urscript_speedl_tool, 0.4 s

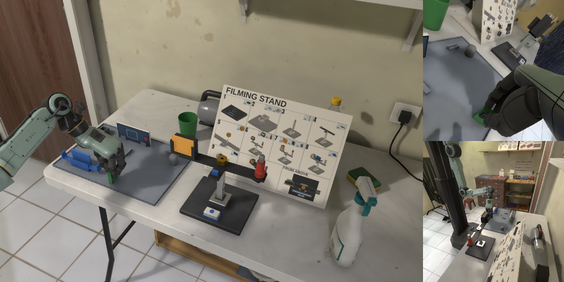R -312 798 869, 0 100 0, 98 0 -22, 7, tips 20 43 148, 30 70 150, 7 68 150, -13 48 75. Camera 862, 1 62 79, 100 -2 0

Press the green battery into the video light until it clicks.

speedl(in_tool([0.000, 0.002, -0.110, 0.00, 0.00, 0.00]), a=5)
rq_move(255)
set_thumb([0.000, 0.000, 0.000])
set_index([0.001, -0.003, 0.000])
set_middle([0.000, 0.000, 0.000])
set_ring([0.000, 0.001, -0.007])
